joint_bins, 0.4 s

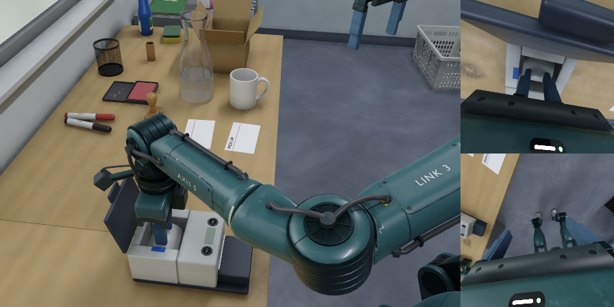R joints 107 3 -85 82 -73 98 -99, 411 64 331, 0 0 -100, 0 -100 0, 110. L joints 30 71 -30 75 74 -87 40, 420 564 84, 2 0 -100, 71 -71 1, 25. Torso joints 423. Camera -31 779 660, 61 -49 -63, -61 -79 2

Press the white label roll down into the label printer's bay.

128 129 128 129 128 128 129 255 135 134 132 133 130 117 128 25 128
